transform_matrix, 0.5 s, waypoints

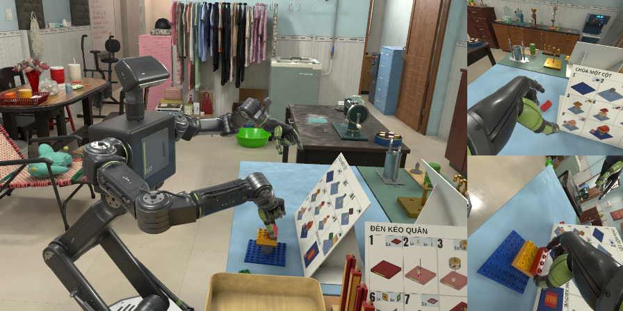R 543 -28 90, 30 8 -95, -23 97 1, 39, tips 14 9 124, 15 81 125, 7 45 63, -10 43 55, -22 42 50. L 499 311 249, 50 -41 -76, -64 -77 -1, 53, tips 15 0 125, 15 -94 125, 6 -43 74, -10 -40 66, -21 -39 59. Base. Camera 850 -1145 739, -35 88 -33, 92 38 3
right matrix: -0.926 -0.233 0.298 0.543 -0.218 0.973 0.082 -0.028 -0.309 0.011 -0.951 0.090; gripper: 0.039; thumb: 0.014 0.009 0.124; index: 0.015 0.081 0.125; middle: 0.007 0.045 0.063; ring: -0.010 0.043 0.055; little: -0.022 0.042 0.050
left matrix: 0.584 -0.643 0.496 0.499 -0.494 -0.766 -0.411 0.311 0.644 -0.005 -0.765 0.249; gripper: 0.053; thumb: 0.015 0.000 0.125; index: 0.015 -0.094 0.125; middle: 0.006 -0.043 0.074; ring: -0.010 -0.040 0.066; little: -0.021 -0.039 0.059
base: 0.000 0.000 0.000

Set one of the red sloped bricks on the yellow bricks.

right matrix: -0.926 -0.232 0.297 0.545 -0.218 0.973 0.081 -0.029 -0.308 0.011 -0.951 0.089; gripper: 0.024; thumb: 0.016 0.032 0.121; index: 0.017 0.058 0.121; ring: -0.011 0.043 0.055
left matrix: 0.583 -0.642 0.497 0.499 -0.494 -0.766 -0.411 0.311 0.645 -0.006 -0.765 0.249; thumb: 0.016 -0.001 0.125; middle: 0.006 -0.043 0.075
